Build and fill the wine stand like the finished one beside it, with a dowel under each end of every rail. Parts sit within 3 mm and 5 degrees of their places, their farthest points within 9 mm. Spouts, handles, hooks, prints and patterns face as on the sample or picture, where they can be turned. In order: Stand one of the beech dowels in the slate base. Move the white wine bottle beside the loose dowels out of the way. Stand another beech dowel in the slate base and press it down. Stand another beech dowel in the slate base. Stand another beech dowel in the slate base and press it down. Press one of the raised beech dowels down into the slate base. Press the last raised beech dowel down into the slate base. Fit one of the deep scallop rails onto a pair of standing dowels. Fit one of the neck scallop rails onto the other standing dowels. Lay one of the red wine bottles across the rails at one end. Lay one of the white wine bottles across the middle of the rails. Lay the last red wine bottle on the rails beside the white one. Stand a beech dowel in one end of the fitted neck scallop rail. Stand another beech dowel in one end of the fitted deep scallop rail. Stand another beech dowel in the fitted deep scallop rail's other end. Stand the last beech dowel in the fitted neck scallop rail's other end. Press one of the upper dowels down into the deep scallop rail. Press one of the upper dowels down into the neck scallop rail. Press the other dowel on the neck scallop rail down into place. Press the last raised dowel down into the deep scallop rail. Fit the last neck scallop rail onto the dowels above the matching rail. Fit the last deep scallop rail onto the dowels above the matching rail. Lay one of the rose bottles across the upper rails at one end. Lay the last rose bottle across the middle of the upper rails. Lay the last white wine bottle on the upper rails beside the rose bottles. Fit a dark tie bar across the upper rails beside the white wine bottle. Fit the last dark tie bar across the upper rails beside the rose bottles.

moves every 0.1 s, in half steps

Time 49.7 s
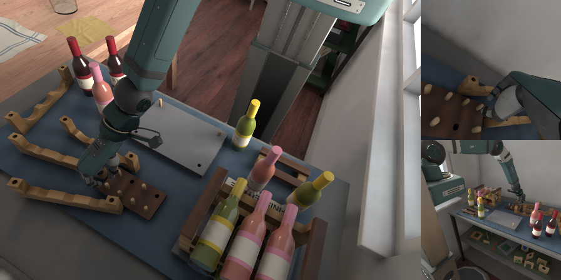C554 R454640310498600498427497432008t515531624i515564625m506543574e513518370

hold
hold
R500510500499500501500
R500520500
R500526500
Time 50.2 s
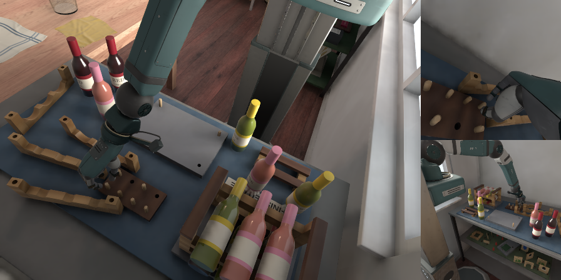C554 R454644310497600498427496432008t515531624i515564625m506543574e513521370

R500522500
R500514500
hold
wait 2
Rt500503500i500497500
hold
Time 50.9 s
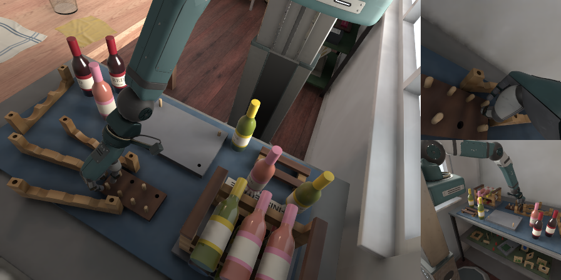C554 R454646310497600497427496432006t515532624i515563626m506543574e513524370

Rt500503500
Rt500503500i500497500
Rt500503500
Rt500503500i500497500
Rt500503500i500497500
Rt500503500i501496500
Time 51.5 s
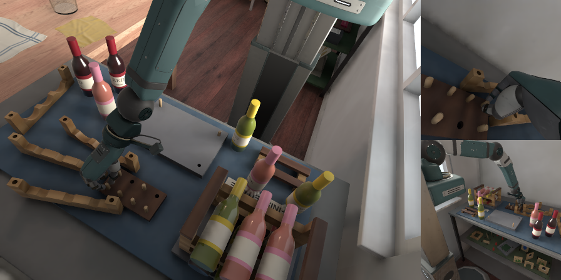C554 R454646310497600497427496432000t515536624i516559626m506543574e513524370

Rt500501499i500498499
Rt501505498i501494498m500500498
Rt501509497i501491496m500500497
Rm500500497
Rt501509497i502491497m500500497
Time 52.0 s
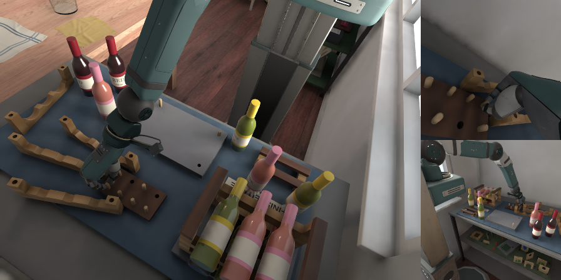C554 R454646310497600497427496432000t515537624i516557625m506543571e513524370

Rm500500497
Rm500500497
Rm500500497
hold
R500492500i501490497m500500497
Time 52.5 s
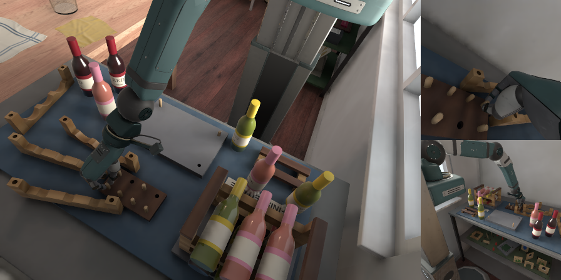C554 R454646310497600497427496432000t515538624i517557625m506544567e513524370

R500478500
R500458503m500500497
R502438510500502500500
R508436535500504500500
R515456572500508500500i501491497m500501499
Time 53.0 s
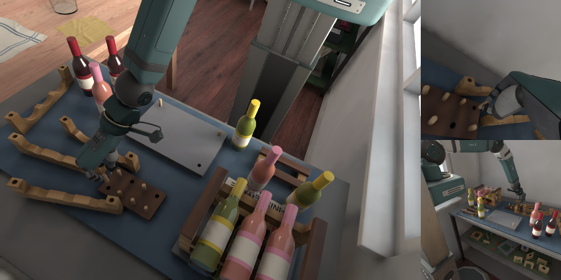C554 R455635313497600497426496433000t515537624i516557625m506544564e512511371

R520480601500510500500
R522500614501512499500
R522510614501514499500
R521516613501514499500
R520518604501514499500
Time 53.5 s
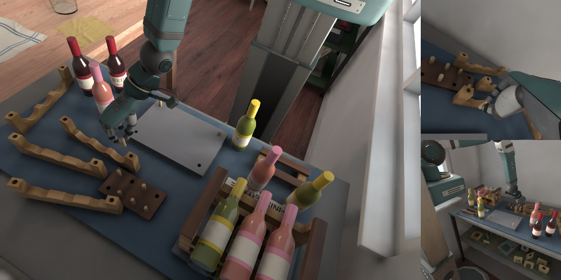C554 R460634340497600498419496441000t515537624i516557625m506545563e508500379

R516518591500512500500
R512518572500510500500
R507518548501506499500
R504514525501504499500
hold
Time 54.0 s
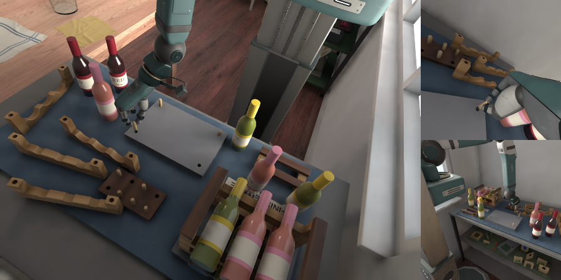C554 R463638356497600498415496448000t515537624i516557625m506545563e504501385

hold
R499500501
hold
hold
R500506500499500504500
R500510500497500506500
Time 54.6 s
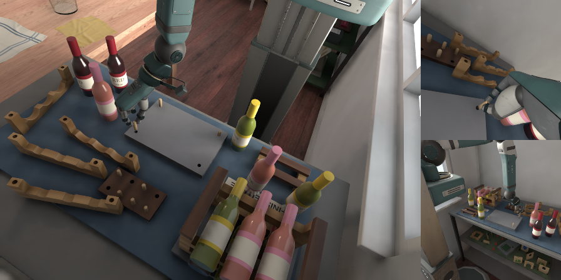C554 R463639356496600498415495448000t515537624i516557625m506545563e504501385

R501514501497500506500
R500512500497500503500
R500512500
R501510499499500501500
hold
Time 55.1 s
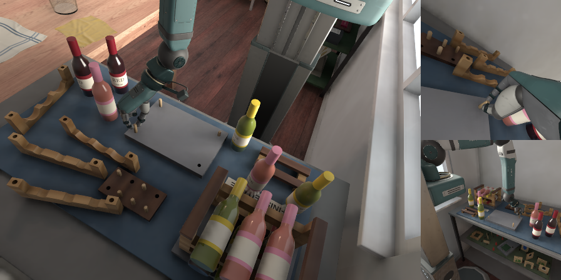C554 R463642356493600496415492448000t515537624i516557625m506545563e503505385

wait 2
R500504500t502509498
R500506500
R500508500
R500508500t502507498i501493498
Rt500502499i500498499
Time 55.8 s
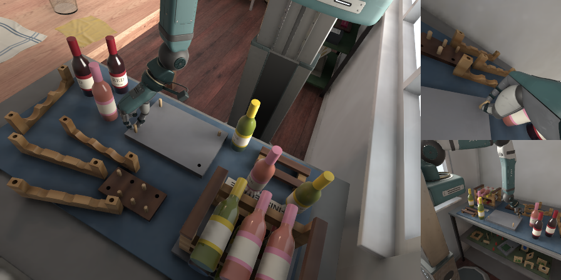C554 R463642356493600496415491448000t515537624i516557625m506545563e503506385

Rt500499500i500501500
Rt500497500i500503500
hold
hold
Rt500499500m500500501
Rt500499500i500501500m500500502
